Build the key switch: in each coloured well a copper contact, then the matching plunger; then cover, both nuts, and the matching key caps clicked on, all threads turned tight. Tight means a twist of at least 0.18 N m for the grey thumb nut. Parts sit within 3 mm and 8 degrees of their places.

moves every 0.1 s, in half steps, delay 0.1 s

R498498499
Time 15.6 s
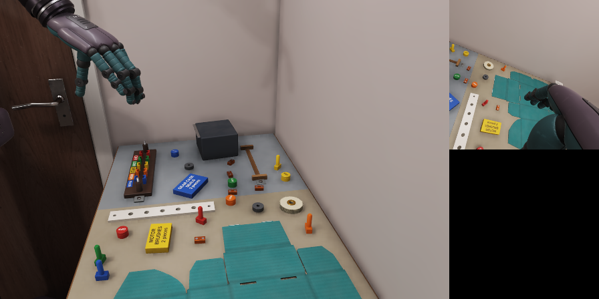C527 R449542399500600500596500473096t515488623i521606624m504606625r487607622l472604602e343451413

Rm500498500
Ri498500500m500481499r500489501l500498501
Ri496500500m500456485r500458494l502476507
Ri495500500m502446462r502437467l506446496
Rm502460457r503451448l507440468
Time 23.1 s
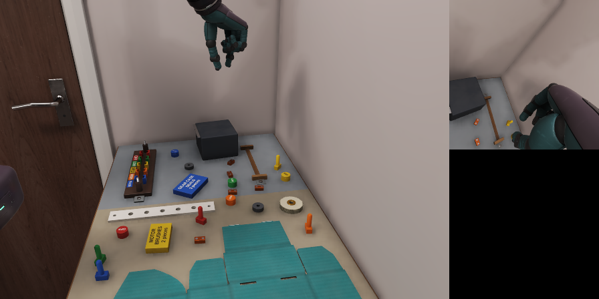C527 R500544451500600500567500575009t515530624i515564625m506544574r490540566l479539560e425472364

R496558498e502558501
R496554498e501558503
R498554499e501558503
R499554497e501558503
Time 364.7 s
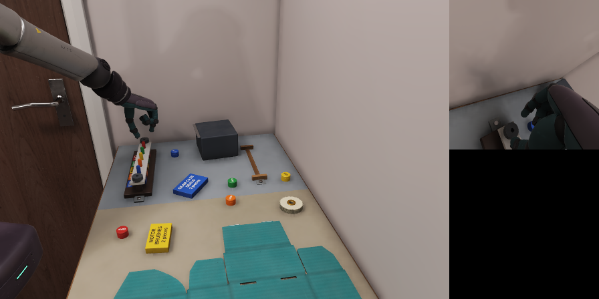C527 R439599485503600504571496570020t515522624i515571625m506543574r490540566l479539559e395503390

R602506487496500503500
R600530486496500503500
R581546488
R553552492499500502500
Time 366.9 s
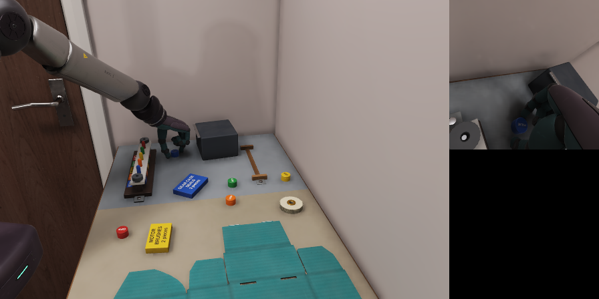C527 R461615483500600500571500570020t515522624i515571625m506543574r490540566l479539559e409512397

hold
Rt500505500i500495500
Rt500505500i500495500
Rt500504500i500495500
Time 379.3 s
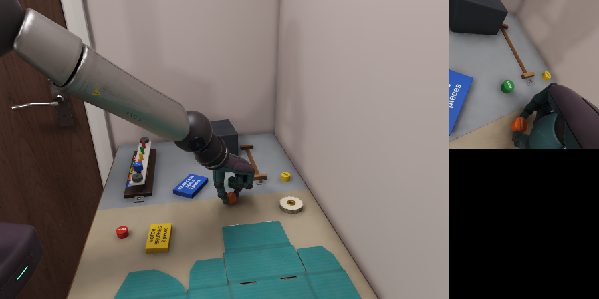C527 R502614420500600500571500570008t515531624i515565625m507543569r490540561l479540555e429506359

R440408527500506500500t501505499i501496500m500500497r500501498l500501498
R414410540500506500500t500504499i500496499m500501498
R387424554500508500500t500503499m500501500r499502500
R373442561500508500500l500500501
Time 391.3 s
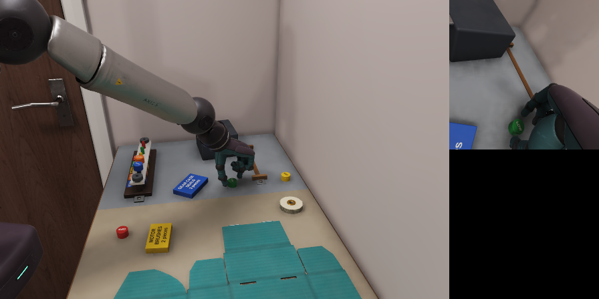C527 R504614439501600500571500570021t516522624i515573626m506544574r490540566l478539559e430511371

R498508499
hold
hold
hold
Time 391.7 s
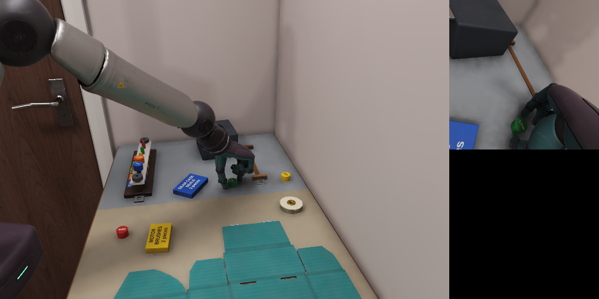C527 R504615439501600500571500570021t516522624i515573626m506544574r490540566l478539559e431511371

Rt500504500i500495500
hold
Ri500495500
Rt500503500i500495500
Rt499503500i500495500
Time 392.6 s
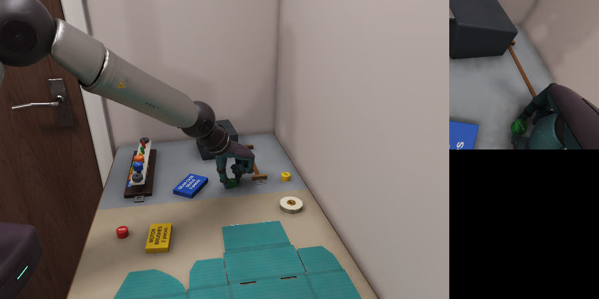C527 R504615439501600500571500570011t515527624i515563627m506544574r490540566l478539559e431511371

Rt502511497i502489496m500500497r500500497l501500497
R499496497t502512497m500500497
R499486497t501513497i502487496m500500497r500500497l500500497
R496470498m500500497r500500497
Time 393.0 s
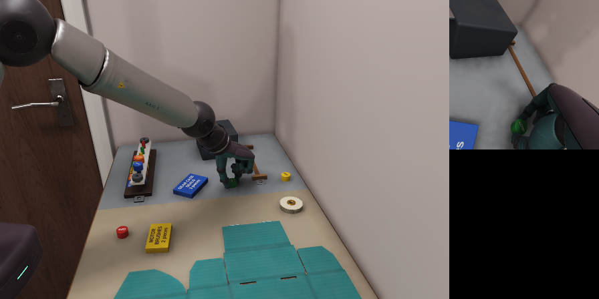C527 R504615439500600500571500570010t515528624i516561626m506544572r490540563l479540556e431511371

R485444504500502500500m500500497r500500497l500500498
R470420512t501512497m500500497r500500497l501501498
R436406527500504500500
R406408539500506500500m500500497r500501497l500501498
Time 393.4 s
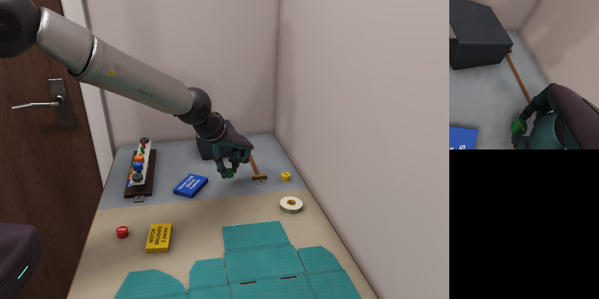C527 R502608440500600500572500570010t515528624i516561626m506544568r491540560l479540554e427508371

R379424552500508500500
R365442559500508500500i501488496m500500497l500501498
R357460562500508500500m500500497r499501499l500501499
R351474564500508500500
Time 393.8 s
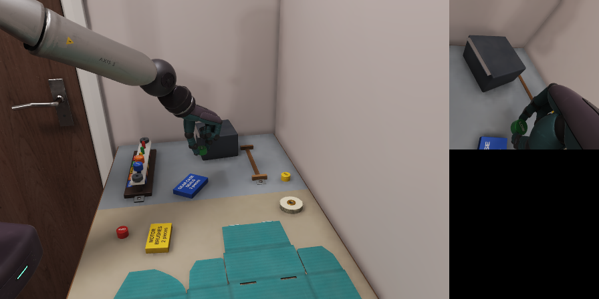C527 R482594449501600500575500567010t515528624i515561626m506545565r491541557l479541551e410500373

R349486564500508500500
R351496565500508500500r500502499
R358508560500506500500
R371518555500506500500
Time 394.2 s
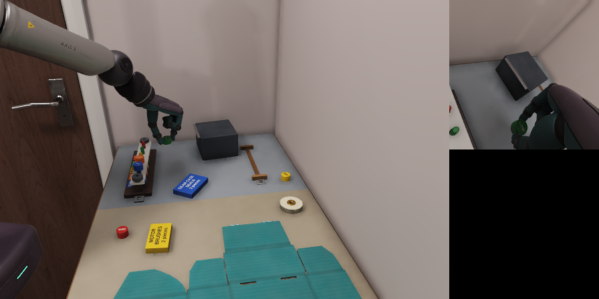C527 R458592460501600500578500563010t515528624i515561626m506545563r490542556l478542551e394497377

R399526542
R428528530500504500500
R459522516
hold
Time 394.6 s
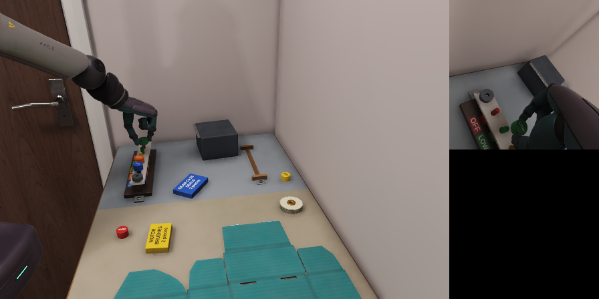C527 R442597467501600500579500561010t515528624i515561626m506545563r490543556l478542551e385498381

hold
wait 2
R498500499
R500502500
R499504502502500501500
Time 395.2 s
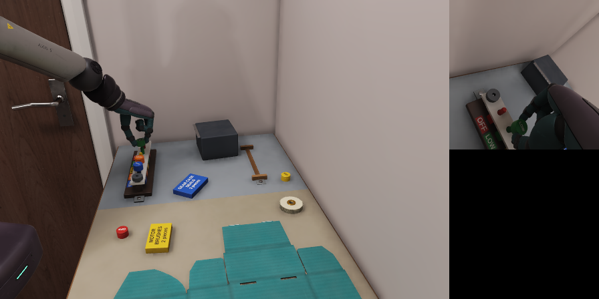C527 R441598467501600500579500561010t515528624i515561626m506545563r490543556l478542551e384498383

R499506502
R500508500
R501510498
R501512498
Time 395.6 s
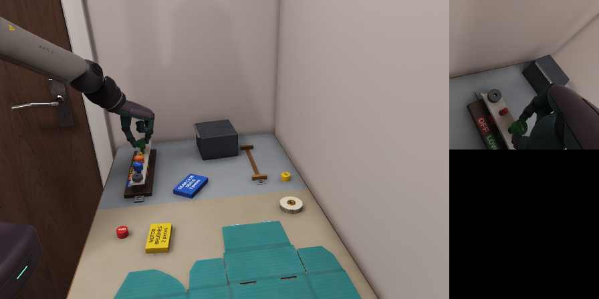C527 R441599468500600500579500561010t515528624i515561626m506545563r490543556l478542551e384499384

R499512497
R499512497
hold
hold
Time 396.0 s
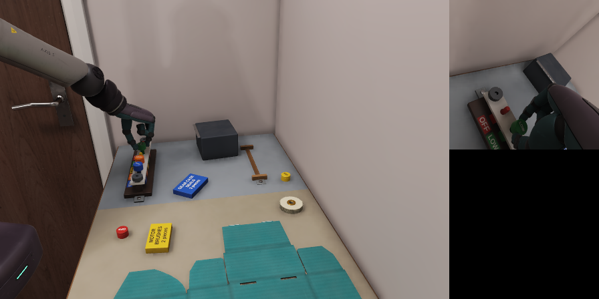C527 R441601468500600500579500561010t515528624i515561626m506545563r490543556l478542551e384499385

hold
hold
R499502497t502517495i503485495
R499504497t503527490i505476490m500500501r500500501
R498508499t504533487i506469486
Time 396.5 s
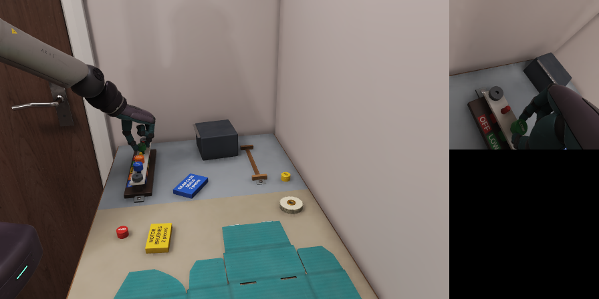C527 R441602468500600500579500561010t515528624i516561626m506545563r490543556l478542551e384499385

R498510499i506469485
R498512499t503532487m500501499r500500499
R499514497
R499514497i506469485
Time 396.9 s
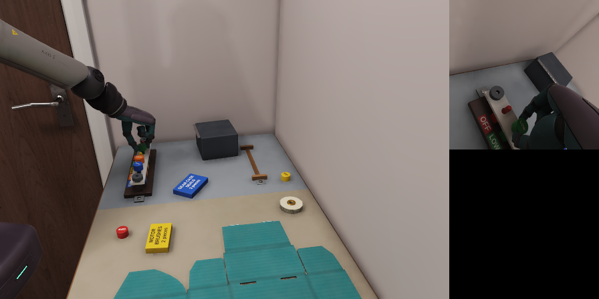C527 R441602468500600501579499561008t515530624i516561626m506545563r490543556l478542551e384500386

hold
R499504497
R499500497
R499498497
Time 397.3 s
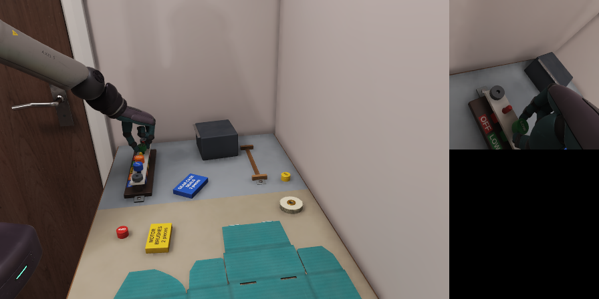C527 R441603468501600501579499561009t514529624i515561625m506545563r490543556l478542551e384500386

hold
Rt505533486
hold
hold
Rt502517495i503484495
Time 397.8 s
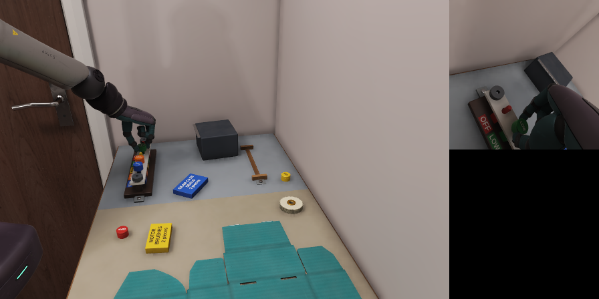C527 R441602468500600500579499561009t515529624i515561625m506545563r490543556l478542551e384500386

Rt499500500i500499500
Rt500498500i500502500
Rt499496500i499503500
Rt500492499i500509499m500500502r500499502l500499501
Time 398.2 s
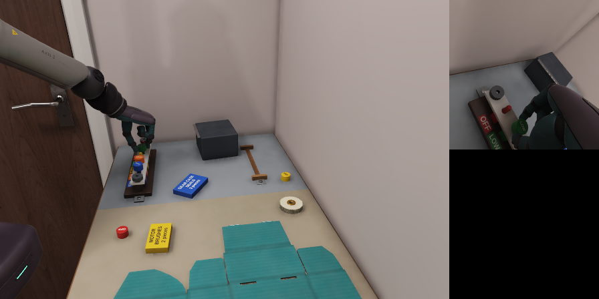C527 R441602468500600500579499561011t515528624i515562626m506545563r490543556l478542551e384500386

Rt500493500i499509499m500498506r500497503l500500503
Rt501497500i500506499m500499504r500498506l500499503
Rt501501500i500501500m500500506r500499504l501498506
Rm500500506
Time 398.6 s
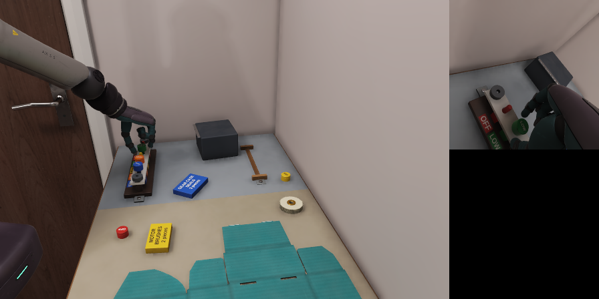C527 R441603468500600500579500561022t514520624i515571625m506544566r490541559l478541553e384500386

Rt500501500r500500502l500500503
Rr500500502l500500502
R499500497m500500502r500500502
R499490497r500500502
R499470497r500500502
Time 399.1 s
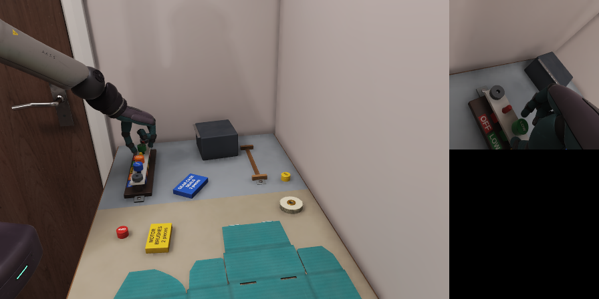C527 R441603468500600500579500561021t515522624i515571625m507544573r490540564l479539559e384500386

R501454485500496500500
R502446459500490500500
R504452424500482500500
R504462391500474500500
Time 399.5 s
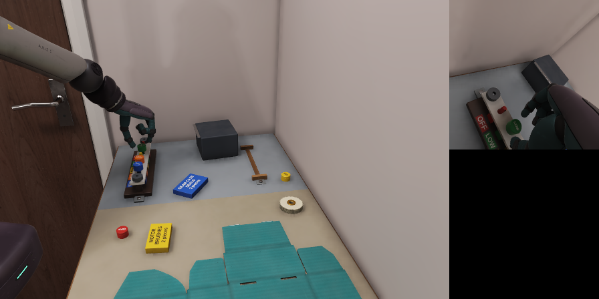C527 R441597466500600500578500562021t515522624i515571625m507544574r490540566l479539559e385497381

R506474369500470500500
R505482358500466500500
R505490356500468500500
R505498360500468500500
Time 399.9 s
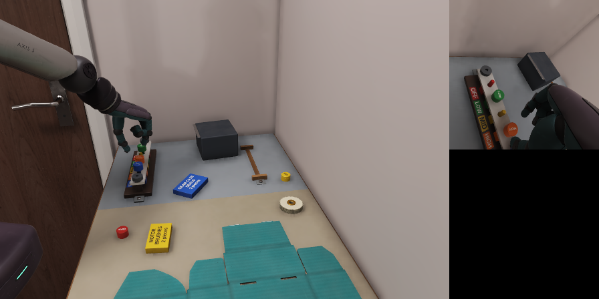C527 R442592447500600500568500574021t515522624i515571625m507544574r490540566l479539559e386492361

R505504365498468499500
R506510368498468499500
R506516369500468500500
R505524367500468500500
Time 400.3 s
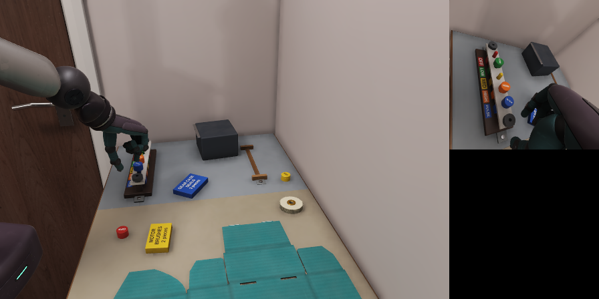C527 R443592427500600500556500583021t515522624i515571625m507544574r490540566l479539559e380490347

R505534367503466499500
R505548380503468499500
R504558400501470498500
R502560432500476500500
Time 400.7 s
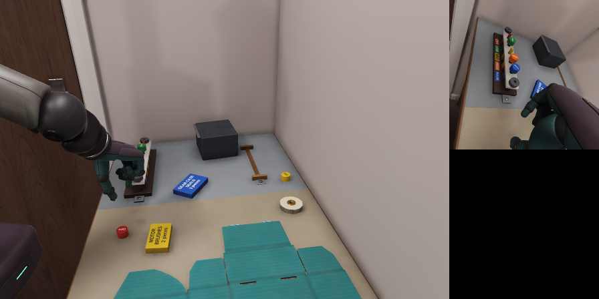C527 R444598403499600500538500592020t515522624i515571625m507544574r490540566l479539559e377490345

R502554459498482499500
R502536479
hold
R498506495
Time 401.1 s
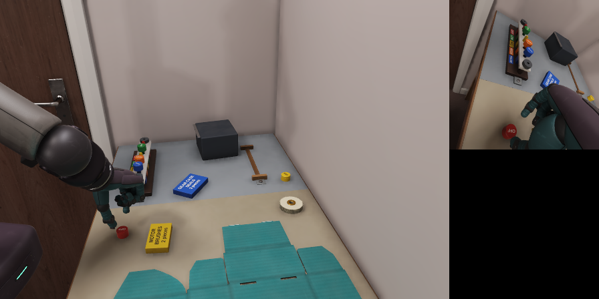C527 R445607394499600500528500596020t515522624i515571625m507544574r490540566l479539559e383491349

hold
hold
hold
R498514499
R498526499
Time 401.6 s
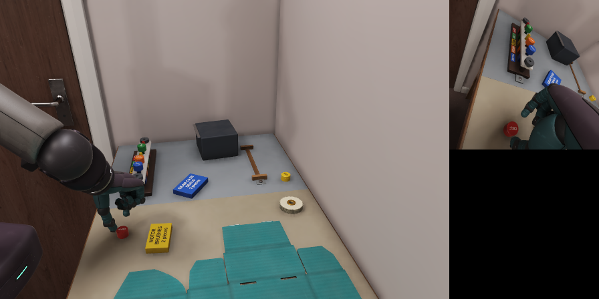C527 R445608394500600500527500596020t515522624i515571625m507544574r490540566l479539559e384491350

R498532499e531504528
R499530497e529504527
R499526497
R499522497
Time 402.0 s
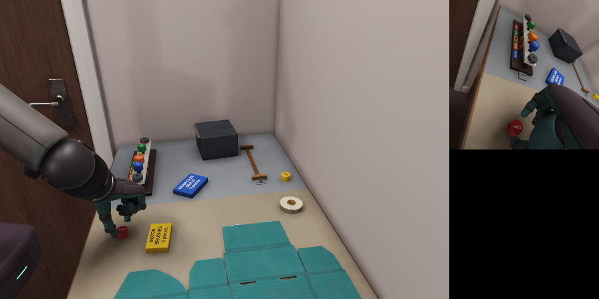C527 R445612394499600500527501596020t515522624i515571625m507544574r490540566l479539559e388491353

R499516497
R498508499
hold
hold
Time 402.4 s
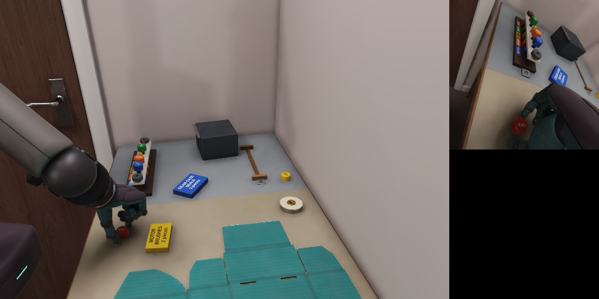C527 R445615393500600500527501596020t515522624i515571625m507544574r490540566l479539559e391491355

hold
Rt500504500i500496500
hold
Ri500496500
Rt500503500i500496500
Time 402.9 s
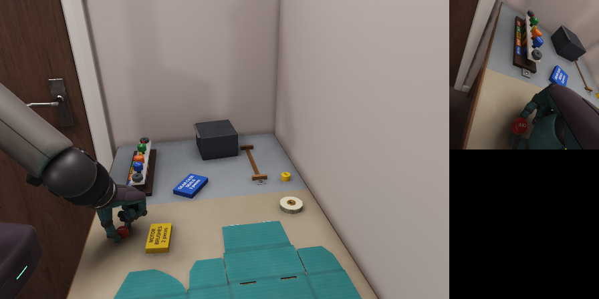C527 R445615394500600500527501596016t515525624i515568625m507544574r490540566l479539559e391492356

Rt500503500i500496500
Ri500496500
Rt500503500i500496500
Rt500501500i500499500
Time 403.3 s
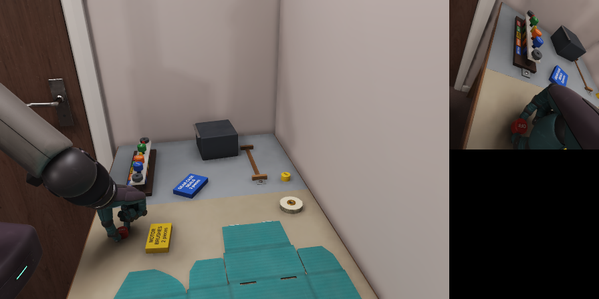C527 R445615394500600500527501596012t515527624i515564625m507544574r490540566l479539559e391491356

Rt500505499i501495498m500500499r500500499l500500499
Rt500509498i501491497m500500497r500500497l500500497
R499494497t500510497i501490497l501500497
R499482497t501511497m500500497r500500497
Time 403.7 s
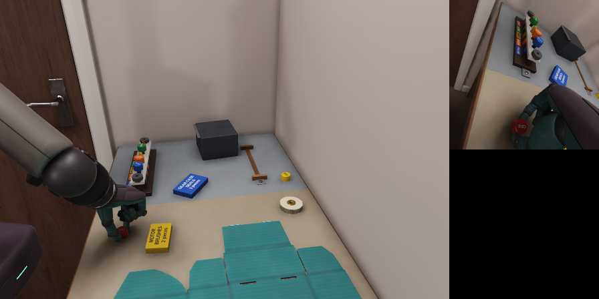C527 R445615394500600500527501596010t515528624i515563625m507544572r490540564l479539557e391491356

R498460504501502498500i502490497m500500497r500500497l501501498
R497436514501508498500m500500497l500500498
R495420538500516500500m500500497r500500497l500500498
R494414568500522500500m500500497l500500498
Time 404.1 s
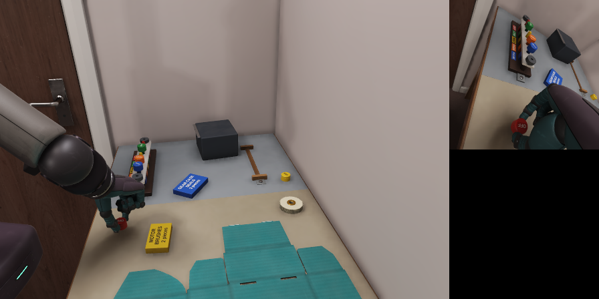C527 R444608395500600500529500596009t515529624i516563625m507544569r491540561l479540555e386491352

R493420597500526500500m500500497r500501497l500501498
R493432619500530500500
R492446632502530501500m500500497l500501498
R491458638503530499500r499501499
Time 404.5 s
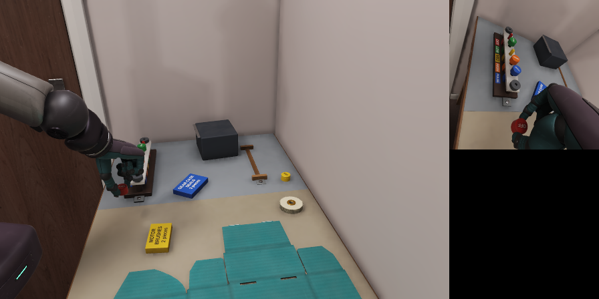C527 R444598408500600499540501591009t515529624i516563625m507544566r491541558l479540553e378490345

R490468640503530499500
R488478643503530499500m500501499r499501499l500501499
R489484646504530500500
R488492648504530500500e525514599
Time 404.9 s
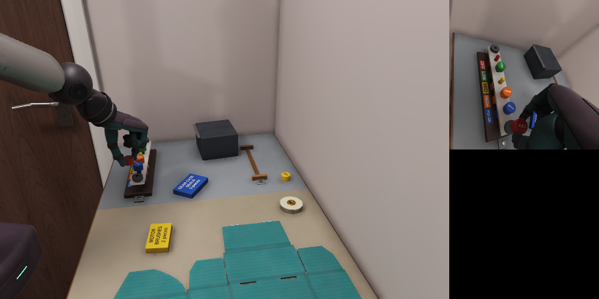C527 R442592433500600499557501582010t515529624i516563625m507545563r490542556l478542551e383490351

R489498646503530499500
R489506646501532498500
R491512638501530498500
R492520627501528498500
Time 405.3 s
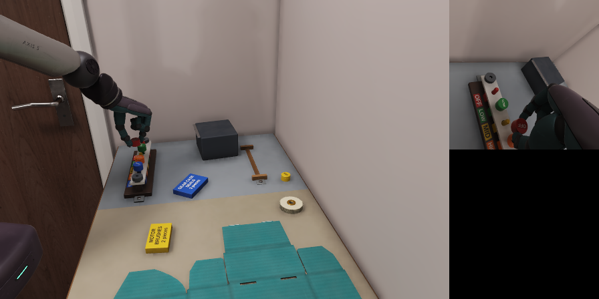C527 R441592455499600499568501574010t515529624i516563625m507545563r490542556l478542551e386493368

R494524604503524499500
R495530575503518499500
R495526547503512499500
R498518523
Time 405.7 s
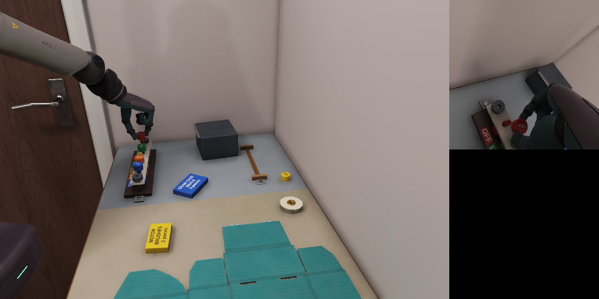C527 R440596474500600500578501563010t515529624i516563625m507545563r490542556l478542551e384499385

hold
R499502502500502500500
hold
hold
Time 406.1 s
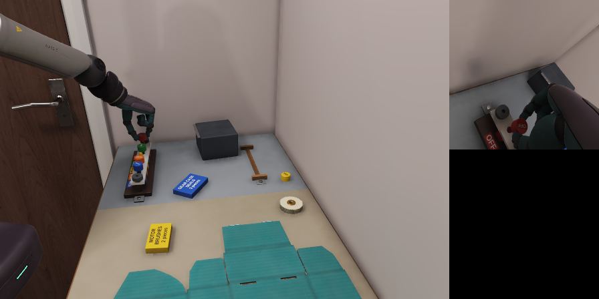C527 R440598476500600500579500561010t515529624i516563625m507545563r490542556l478542551e384501389

hold
R501500498
R502502496498500499500
R501506498
R499510497
R499512497
